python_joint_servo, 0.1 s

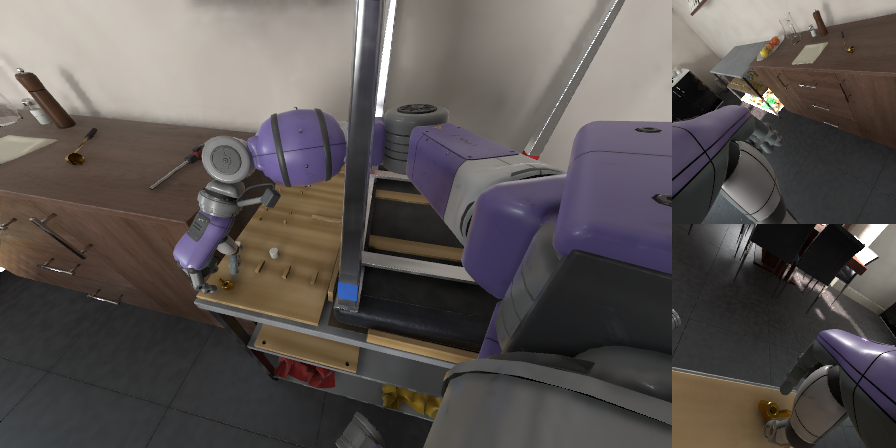R joints 114 50 -85 103 108 -60 -49, 488 -98 38, 1 0 -100, -6 100 0, 18, tips 15 24 124, 15 70 125, 6 43 74, -10 40 66. L joints 37 121 39 81 115 -92 11, 434 407 466, 0 0 -100, -100 0 0, 96, tips 15 12 123, 21 -106 124, 4 -106 125, -13 -107 122. Torso joints 269. Base. Head -50 45. Camera 179 -62 410, 45 -54 -71, -77 -64 0
right.servo_j([1.990, 0.874, -1.485, 1.795, 1.893, -1.054, -0.852])
right.gripper.move(0.018)
right.move_thumb(0.015, 0.024, 0.124)
right.move_index(0.015, 0.070, 0.125)
right.move_middle(0.006, 0.043, 0.074)
right.move_ring(-0.010, 0.040, 0.066)
left.servo_j([0.637, 2.116, 0.677, 1.411, 2.003, -1.608, 0.186])
left.gripper.move(0.096)
left.move_thumb(0.015, 0.012, 0.123)
left.move_index(0.021, -0.106, 0.124)
left.move_middle(0.004, -0.106, 0.125)
left.move_ring(-0.013, -0.107, 0.122)
torso.move(0.269)
base.move(0.000, 0.000, 0.000)
head.move(-0.872, 0.787)

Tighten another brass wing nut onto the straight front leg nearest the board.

right.servo_j([1.968, 0.870, -1.490, 1.786, 1.879, -1.040, -0.861])
right.gripper.move(0.019)
right.move_thumb(0.014, 0.023, 0.124)
right.move_index(0.015, 0.071, 0.125)
right.move_middle(0.006, 0.044, 0.074)
left.servo_j([0.638, 2.116, 0.677, 1.412, 2.002, -1.609, 0.186])
